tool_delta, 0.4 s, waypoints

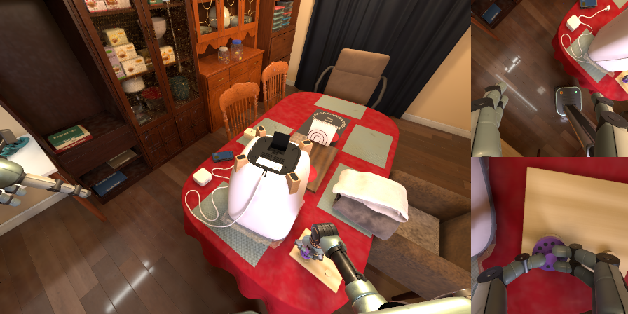R 323 888 270, 2 100 4, 86 1 -51, 9, tips 0 -14 129, 12 12 131, -12 12 130. L -407 338 218, 4 97 25, 100 -5 3, 126, tips 0 75 145, 12 -74 147, -12 -74 147. Base. Camera 929, 0 71 70, 100 0 0

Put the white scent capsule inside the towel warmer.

R524495421507526500491t500506497i500494497m500493496 L498500499500500500500 B500500500
